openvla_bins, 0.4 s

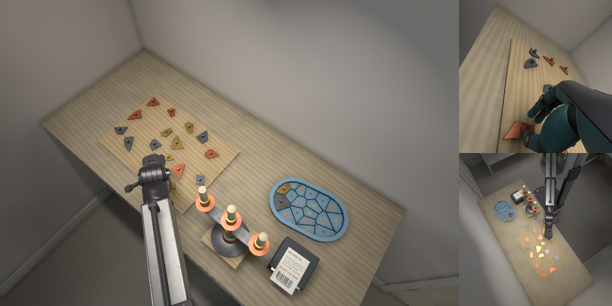R -280 79 1009, -1 48 88, -37 -81 45, 19, tips 15 31 122, 24 65 123, 6 65 123, -9 31 78, -18 32 70. Base. Camera 971, 1 -49 -87

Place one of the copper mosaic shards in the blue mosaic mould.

127 135 140 128 128 128 53 128 128 128 128 128 128 128 128 128 128 128 128 128 128 128 128 128 128
